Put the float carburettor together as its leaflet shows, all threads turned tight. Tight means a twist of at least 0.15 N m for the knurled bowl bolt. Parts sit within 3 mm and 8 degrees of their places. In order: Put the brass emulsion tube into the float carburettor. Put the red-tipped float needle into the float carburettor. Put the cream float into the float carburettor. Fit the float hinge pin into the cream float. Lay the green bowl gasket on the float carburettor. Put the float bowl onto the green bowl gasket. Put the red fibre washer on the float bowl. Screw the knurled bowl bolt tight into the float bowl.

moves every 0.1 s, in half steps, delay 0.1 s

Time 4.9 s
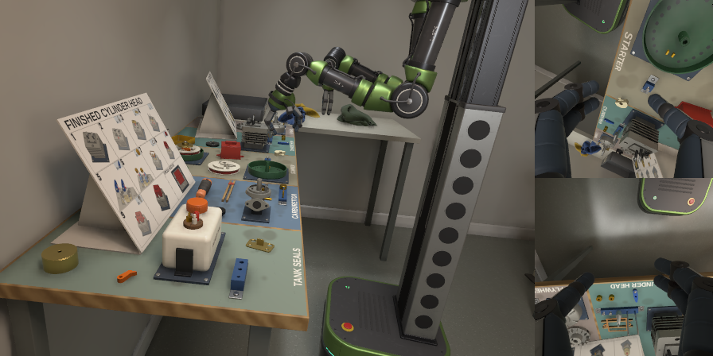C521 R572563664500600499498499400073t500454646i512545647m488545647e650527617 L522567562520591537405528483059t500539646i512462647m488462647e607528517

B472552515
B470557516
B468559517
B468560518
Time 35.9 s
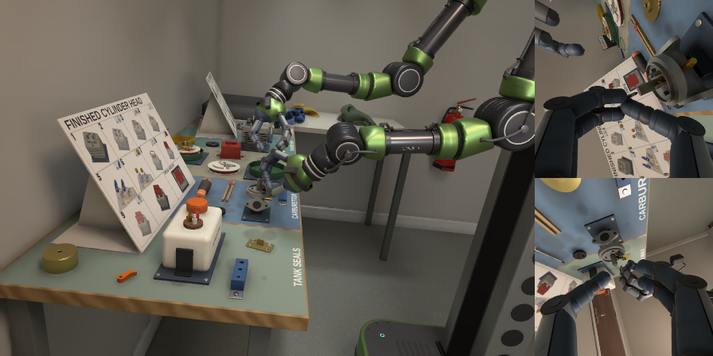C521 R508565494506572431596477485033t500475645i512525647m488524647e607515543 L504576469427525564490588454000t500506629i512494631m488494630e631527441

hold
hold
hold
hold
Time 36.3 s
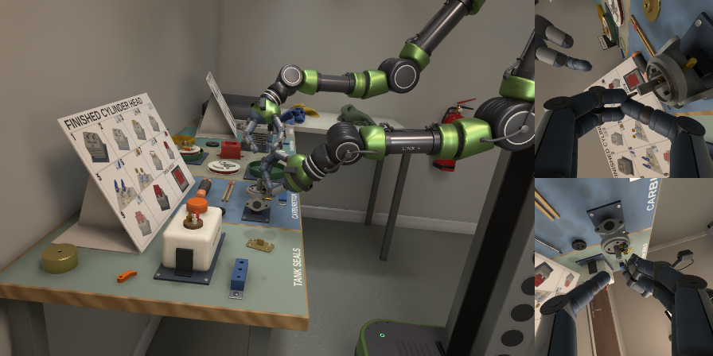C521 R504565490506569428597480489033t500474645i512525647m488524647e603512542 L504575469427525564490588454000t500506629i512494631m488494630e631527441

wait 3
R504498501
hold
hold
R504496501
hold
hold
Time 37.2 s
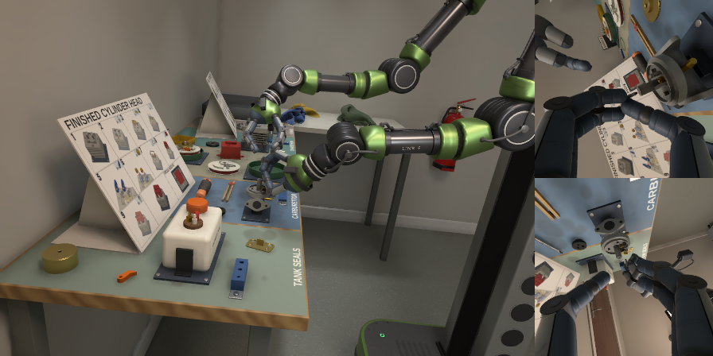C521 R504565490506569428597481489033t500474645i512525647m488524647e603513542 L504575469427525564490588454000t500506629i512494631m488494630e631527441

hold
L504498501499496502500
L504500501498494506500
L505502504494488511500
L507502505491484514500
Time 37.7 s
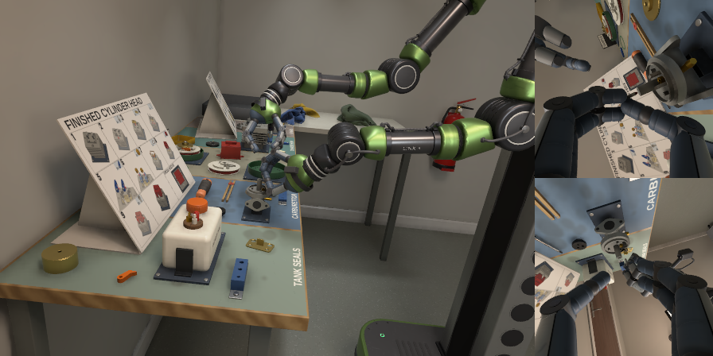C521 R504565490506569428597480489033t500474645i512525647m488524647e603513542 L504576469426525563490588453000t500506629i512494631m488494630e631527441

L507506505491484514500
L507510505491486512500
L505514504495490509500
L504518501
